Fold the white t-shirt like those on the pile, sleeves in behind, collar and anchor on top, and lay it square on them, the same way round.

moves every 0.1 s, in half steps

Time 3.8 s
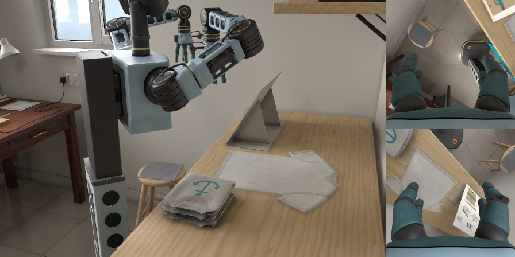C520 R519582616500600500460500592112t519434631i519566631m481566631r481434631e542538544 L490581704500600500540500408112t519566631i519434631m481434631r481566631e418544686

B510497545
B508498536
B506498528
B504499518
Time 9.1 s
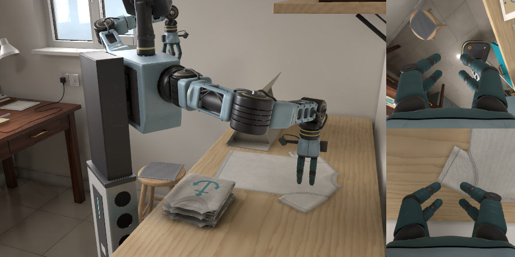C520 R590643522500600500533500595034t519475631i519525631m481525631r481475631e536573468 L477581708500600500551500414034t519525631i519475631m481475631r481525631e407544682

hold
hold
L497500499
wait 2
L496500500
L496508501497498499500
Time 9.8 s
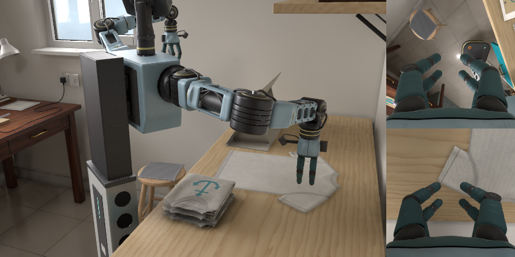C520 R589643522500600500533500595034t519475631i519525631m481525631r481475631e536573468 L476581708500600500551500414034t519525631i519475631m481475631r481525631e407544682

L495520504495494498500
L494540507490490495500
R498498501 L495560508483488494500e493558520
L498580505478486493500e494576524
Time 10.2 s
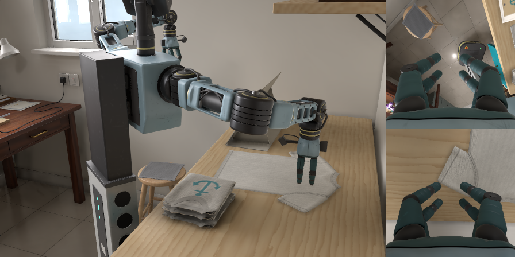C520 R589643522500600500533500595034t519475631i519525631m481525631r481475631e536573468 L476588709503600493556493417034t519525631i519475631m481475631r481525631e406549683

L506602500472484494500e502600529
L520622486468484495500e511612528
L539638466464488495500e523630528
L559650441463492497500e541636523
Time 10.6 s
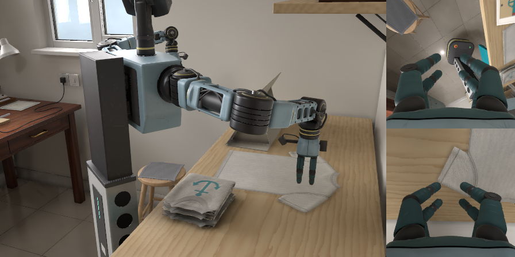C520 R589643522500600500533500595034t519475631i519525631m481525631r481475631e536573468 L480608706507597475562476425034t519525631i519475631m481475631r481525631e407566688

L583652413461498498500e564648516
L608648380462506502500e591648508
L629634344463516503500e617642498
L644616309469526503500e640630485
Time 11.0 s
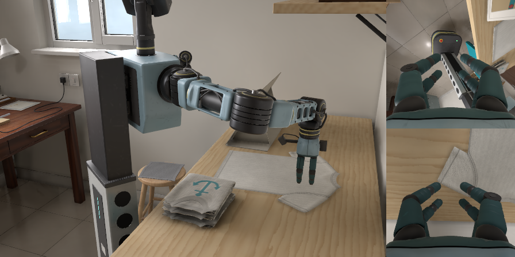C520 R589643522500600500533500595034t519475631i519525631m481525631r481475631e536573468 L498633686504589454560461430034t519525631i519475631m481475631r481525631e420591690

L649592277475536503500e658612470
L644566253485542501500e673592454
L629540235494548500500e684568437
L608516226505554496500e684544422
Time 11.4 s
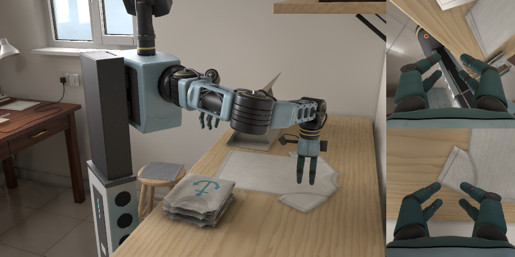C520 R590643522500600500533500595034t519475631i519525631m481525631r481475631e536573468 L521644646490584447542456421034t519525631i519475631m481475631r481525631e447608684

L580498226514556492500e682520410
L552486236521556488500e671498399
L526482253528556483500e653480391
L502480275530554478500e635466387
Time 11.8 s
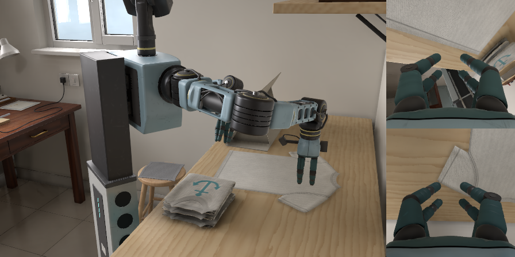C520 R590643522500600500533500595034t519475631i519525631m481525631r481475631e536573468 L531643603480591464511466407034t519525631i519475631m481475631r481525631e477609668

L484484301532550473500e613456387
L472488331532544471500e594452392
R496498501 L468492358532540471500e574452397
L466496387528534472500e557456408
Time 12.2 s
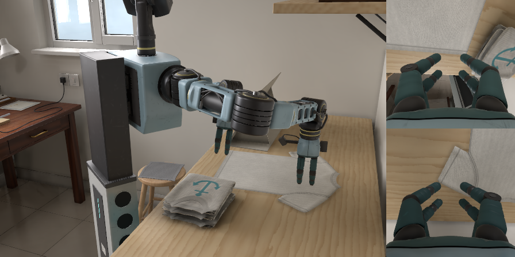C520 R590643522500600500533500595034t519475631i519525631m481525631r481475631e536573468 L527641575488598487482485403034t519525631i519475631m481475631r481525631e494602650

L468500410524528474500e542462420
L470502432517524478500e530468437
L476502453513518484500
L485500471509510490500
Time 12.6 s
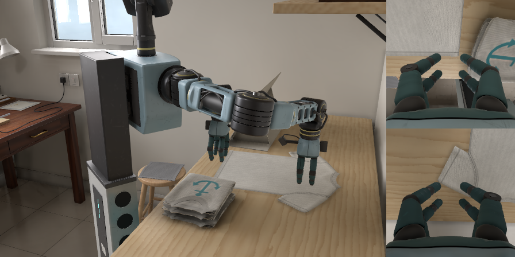C520 R589643522500600500533500595034t519475631i519525631m481525631r481475631e536573468 L523642564498600499468499405034t519525631i519475631m481475631r481525631e500596638

L491500488504504494500
hold
hold
L498498501
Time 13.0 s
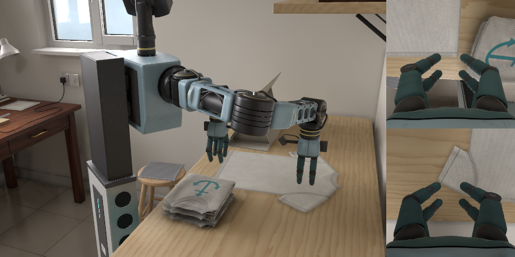C520 R590643522500600500533500595034t519475631i519525631m481525631r481475631e536573468 L523642563500600500468500405034t519525631i519475631m481475631r481525631e501595636

hold
hold
R498508501 L498508501
R499518503 L501520502
R499528503 L503530503
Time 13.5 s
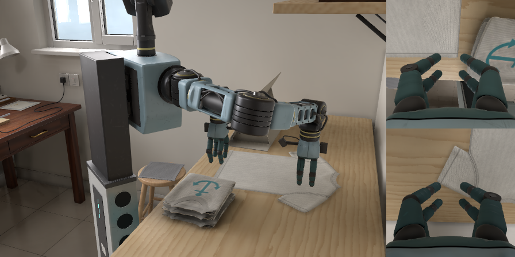C520 R590645522500600500533500595034t519475631i519525631m481525631r481475631e537573469 L523644563500600500468500405034t519525631i519475631m481475631r481525631e501595636

R500534504 L503538503
R500540504 L503542503
R499544503501500502500 L503546501498502501500
R498546501 L503548501
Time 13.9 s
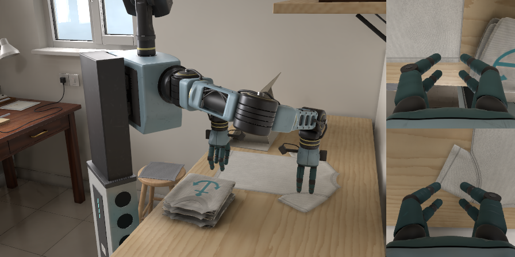C520 R590652522500600500533500595034t519475631i519525631m481525631r481475631e538574470 L524651563500600500467500406034t519525631i519475631m481475631r481525631e500598636

R498544501 L502548499
R498544501 L500548500
R498542501 L499544498
R498536501 L498540501
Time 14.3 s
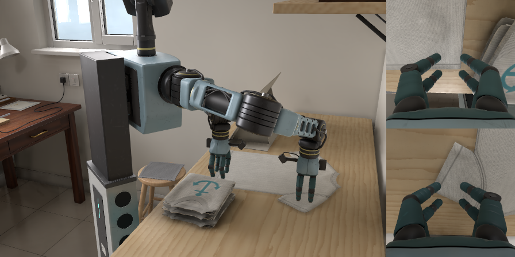C520 R590659522499600500533500595034t519475631i519525631m481525631r481475631e541575472 L525659563499600500467499406034t519525631i519475631m481475631r481525631e499600635

R499530498 L498532501
R497518499 L498522501
hold
hold
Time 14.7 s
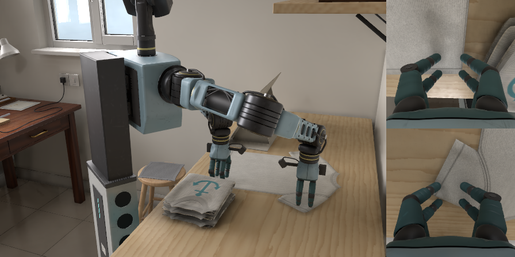C520 R590663522499600500533500595034t519475631i519525631m481525631r481475631e542575472 L525663563499600500467499406034t519525631i519475631m481475631r481525631e498602635

hold
hold
hold
hold
R497498503 L497498503
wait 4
L498500501
R497500499 L498502501
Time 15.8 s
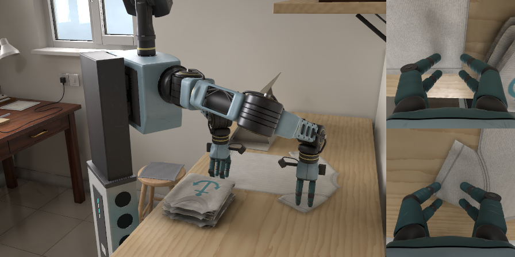C520 R590662522499600500533500595034t519475631i519525631m481525631r481475631e542575473 L525662564500600500467499406034t519525631i519475631m481475631r481525631e498602635

R497502499 L498504501
R497504499 L498504501
R498504501 L498504501
R498504501 L496504501
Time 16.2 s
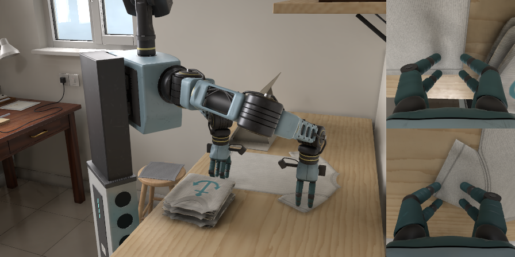C520 R590663522499600500533500595034t519475631i519525631m481525631r481475631e542575473 L525663564499600500467499406034t519525631i519475631m481475631r481525631e498602635

R496504501 L496504501
R496504501 L496506501
R496504501
R498504501 L498504501
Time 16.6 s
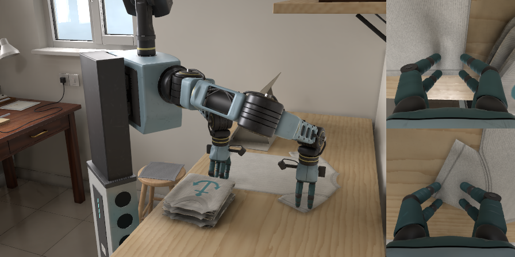C520 R590664522499600500533500595034t519475631i519525631m481525631r481475631e542576473 L525664564499600500467499406034t519525631i519475631m481475631r481525631e498602635

L498504501
hold
hold
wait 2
R498500501 L498500501
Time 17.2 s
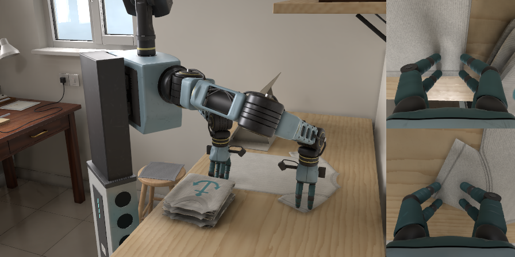C520 R590665522499600500533500595034t519475631i519525631m481525631r481475631e542576473 L525665564499600500467499406034t519525631i519475631m481475631r481525631e498602635

R498502501 L498502501
L498504501
R496504501 L497504499
R496504501 L498504501
